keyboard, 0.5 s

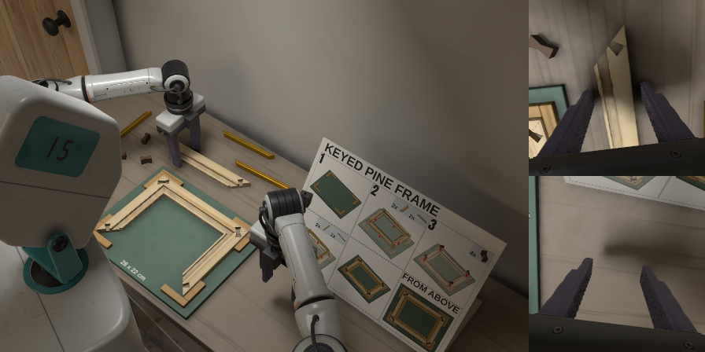R 26 1132 694, 0 100 0, 78 0 -63, 64. L -213 1207 1137, 0 100 0, 60 0 80, 64. Base. Camera 2071, -1 75 66, 100 1 0

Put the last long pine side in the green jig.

L> r6 x62
